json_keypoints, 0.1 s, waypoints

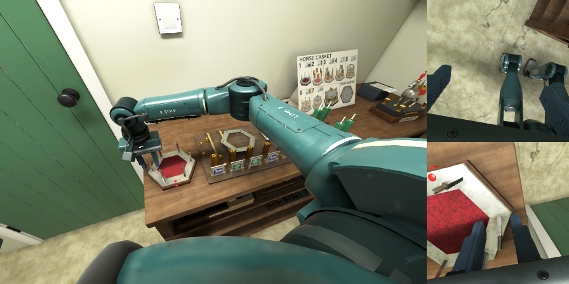R 501 -17 61, -1 -1 -100, 18 98 -1, 31. L 304 262 233, 1 1 -100, 0 -100 -1, 110. Base. Head -29 43. Camera 101 -41 485, 63 -36 -69, -49 -87 0
{"right": {"points": [502.1, -16.7, 180.6, 496.1, -42.5, 60.8, 505.2, 7.7, 60.4]}, "left": {"points": [303.2, 261.9, 352.7, 304.0, 197.5, 232.4, 303.9, 327.5, 233.1]}, "base": [0.0, 0.0, 0.000], "head": [-0.514, 0.758]}

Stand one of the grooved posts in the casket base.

{"right": {"points": [501.1, -20.6, 217.6, 495.0, -46.5, 97.8, 504.1, 3.7, 97.4]}, "left": {"points": [303.0, 263.2, 353.0, 303.0, 198.2, 233.0, 303.0, 328.2, 233.0]}, "base": [-0.2, -0.2, 0.000], "head": [-0.498, 0.760]}
